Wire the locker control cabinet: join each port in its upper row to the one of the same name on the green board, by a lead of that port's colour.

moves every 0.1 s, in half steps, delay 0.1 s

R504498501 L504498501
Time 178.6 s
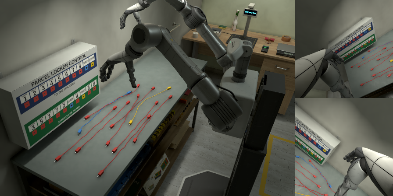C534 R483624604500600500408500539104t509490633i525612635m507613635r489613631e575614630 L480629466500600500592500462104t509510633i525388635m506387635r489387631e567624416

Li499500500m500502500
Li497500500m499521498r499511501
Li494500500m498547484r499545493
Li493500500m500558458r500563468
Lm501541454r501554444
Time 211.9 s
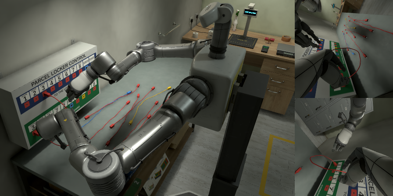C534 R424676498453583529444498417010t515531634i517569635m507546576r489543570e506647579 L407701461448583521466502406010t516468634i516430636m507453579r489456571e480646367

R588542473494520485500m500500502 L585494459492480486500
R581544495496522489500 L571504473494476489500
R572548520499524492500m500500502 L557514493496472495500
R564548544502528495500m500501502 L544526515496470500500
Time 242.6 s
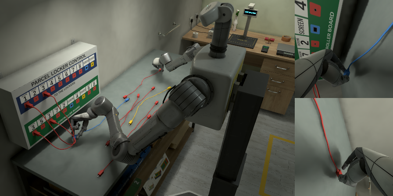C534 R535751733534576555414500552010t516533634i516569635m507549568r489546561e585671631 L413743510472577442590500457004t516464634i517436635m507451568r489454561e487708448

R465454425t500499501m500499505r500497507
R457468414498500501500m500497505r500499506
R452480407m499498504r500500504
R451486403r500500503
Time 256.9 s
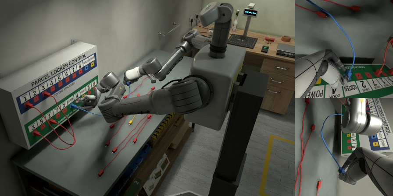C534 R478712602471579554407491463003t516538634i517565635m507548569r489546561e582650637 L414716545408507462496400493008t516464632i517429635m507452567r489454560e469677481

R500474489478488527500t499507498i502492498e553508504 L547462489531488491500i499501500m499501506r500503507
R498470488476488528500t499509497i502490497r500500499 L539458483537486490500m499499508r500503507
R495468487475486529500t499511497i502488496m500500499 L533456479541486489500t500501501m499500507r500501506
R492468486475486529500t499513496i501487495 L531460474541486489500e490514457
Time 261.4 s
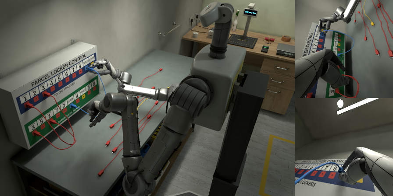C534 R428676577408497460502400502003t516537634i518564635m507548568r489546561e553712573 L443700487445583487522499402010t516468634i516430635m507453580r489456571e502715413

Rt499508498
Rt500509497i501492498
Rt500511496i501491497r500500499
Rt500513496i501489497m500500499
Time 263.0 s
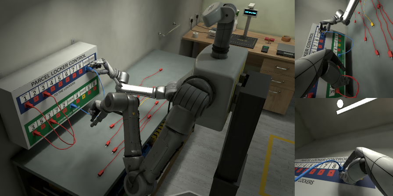C534 R425676578408497460503400502000t517540633i517564635m507549568r489546560e548708574 L444699487445583487522500402010t516468634i516430635m507453580r489456571e502715413

Rt505537480
Rt505537480
R489500500t505537481
R497498499t505536481
R502498499t505537480
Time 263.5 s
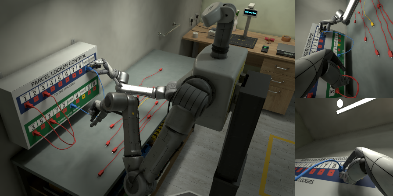C534 R425676578408497460502400502000t517541633i518565635m507549568r489546560e548708574 L444699487445583487522500402010t516468634i516430635m507453580r489456571e502715413

R507496497t505537480
Rt505537480i507462479
Rt505537480
R506496498t503530486i505469485m500500499r500501499
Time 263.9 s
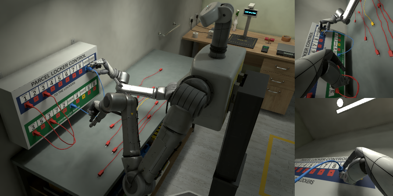C534 R425676578408497460502400502000t517541633i517565635m507549568r489546560e550710574 L443700487445583487522499402010t516468634i516430635m507453580r489456571e502715413

Rt502525490i504475489
Rt501515494i502484494
Rt500505499i499495499r500499501
R504496499t500500499i499500500m500500501
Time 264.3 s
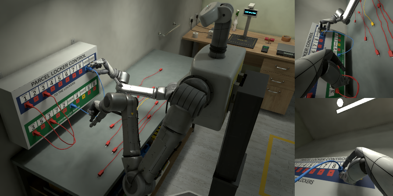C534 R425676578408498461502400502001t517540634i520565635m507549567r489547559e550710574 L443700487445583487522499402010t516468634i516430635m507453580r489456571e502715413

R502498499i500501500
R503498501t500501499
R509498507t500501500i499501500 L504502505500498500500
R522496513502500499500t499498500i499503500 L508504510500496500500
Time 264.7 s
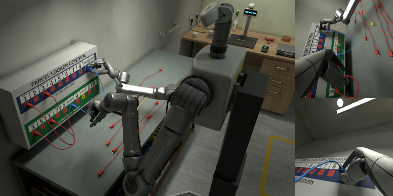C534 R425676578408498460502400502004t516537633i518567635m507549568r489546560e550710574 L443700486445583487522499402010t516468634i516430635m507453580r489456571e503715413

R544496514506500493500i500504500 L511508517500494500500
R560494512513502489500t500498499i500502499e560520529 L515514524499492503500
R564492510519504482500t500496500m500500503r500499504e572514543 L518518532499488503500
R559488510524506478500t499497501i499499500m500499506r500497507 L519520533499488503500
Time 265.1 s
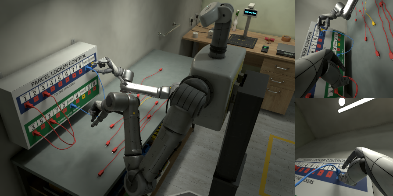C534 R432676580408504461497400497008t516536633i517570635m507549568r489546560e558712578 L445702490446583485526499403010t516468634i516430635m507453580r489456571e504717416

R552488508527508475500m500500506r500497507 L518522536501486502500
R546490504528508472500t500499501m499499507r500499506 L518524536499486503500
R545492500528506472500m499499505r500500504 L520522535498488501500
R545496496530506472500m500499504 L519522533498488501500
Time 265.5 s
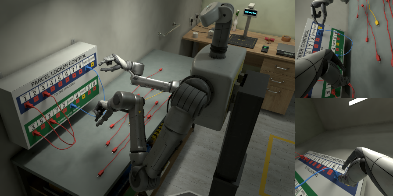C534 R443675582409527469479404480010t516532634i516570635m507548575r489543568e574710594 L448707497446582479536499407010t516468634i516430635m507453580r489456571e508720424

R546502491530506472500 L519522533501486502500
R546506485530506472500m500500502r500500501 L519522533501486502500
R544512481530506472500m500500502 L519522533499488503500
R544514479530508472500 L516522532499488503500
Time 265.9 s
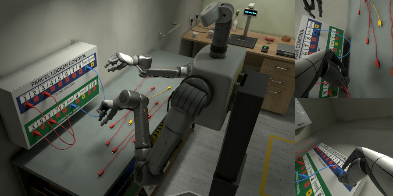C534 R452677582415550482459417463010t515532634i516569635m507547579r489543571e586692618 L452711504448581473544499410010t516468634i516430635m507453580r489456571e512722432

R543516477530508472500 L516522532498488501500e502500527
R545518479530506472500 L516522532500488500500e484494519
R545520479529506470500 L516524530501486502500e473492514
R544520479529508470500 L518524530501486502500e477492517
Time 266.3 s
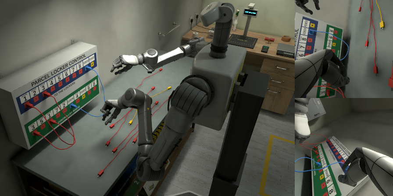C534 R461681578426567499442436450010t515532634i516569635m507547580r489543571e586655636 L455716511450580468552499415010t516468634i516430635m507453580r489456571e513722438

R544520481530508467500 L518522532500488500500e491496527
R546522481530508467500 L519522533500488500500e505500537
R545522479531508469500 L518522532498486501500
R545522477531508469500 L518522532499486503500
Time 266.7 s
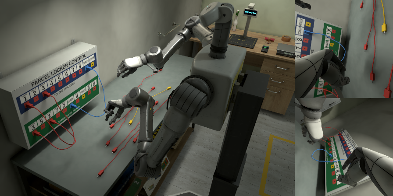C534 R471686576442579519427461443010t515532634i516569635m507547580r489543571e577628639 L459721518452580463560499420010t516468634i516430635m507453580r489456571e511722443

R544524479529508470500 L516522532501488502500
R544528486527510470500 L516524532501488502500
R548534503523516476500 L516524532500488500500
R550540524517522483500 L517522534498488501500
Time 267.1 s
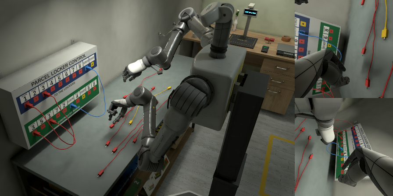C534 R481692574461583539418488443010t515532634i516569635m507547580r489543571e567617636 L462726525455579458568499427010t516468634i516430635m507453580r489456571e514722451

R551548549511526489500 L519522533499488503500
R551554568507530495500e530530512 L519522533501486502500
R548556582504534499500 L519522533501486502500e508492538
R542558589504536499500 L516522532501488502500e493488537
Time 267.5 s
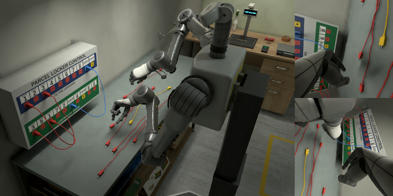C534 R492701584476582552409500458010t515532634i516569635m507547580r489543571e568620637 L466731532459578453575499433010t516468634i516430635m507453580r489456571e518721459

R537560593504536499500 L516522530500488500500e481486535
R533558594504536500500 L516522530500488500500e477482536
R532558597504536500500 L515522533500488500500e478480538
R532558597504534500500 L512522532500488500500e480478537
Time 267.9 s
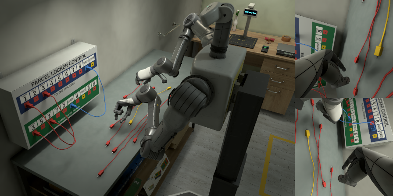C534 R500714605491581558401501483010t515532634i516569635m507547580r489543571e577626639 L469736539462577449581500441010t516468634i516430635m507453580r489456571e516719467

R534558596504534500500 L504518528500490500500e477478534
R534556596504534500500 L495516526501492502500e470476528
R532556597504536500500 L482516520e462476523
R530556598504536500500 L470514518e458474518
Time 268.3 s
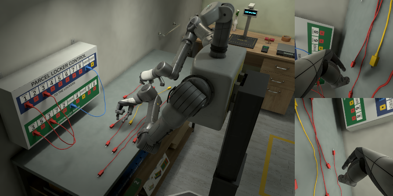C534 R508726626506580560400501508010t515532634i516569635m507547580r489543571e583631640 L470741546466576445585500447010t516468634i516430635m507453580r489456571e511714474

R530556596504534500500 L466512517e457474516
R531554593504534499500 L466510517e458472518
R528548586504530500500 L469510514e459472516
R525540572504526500500 L472508511e464472513
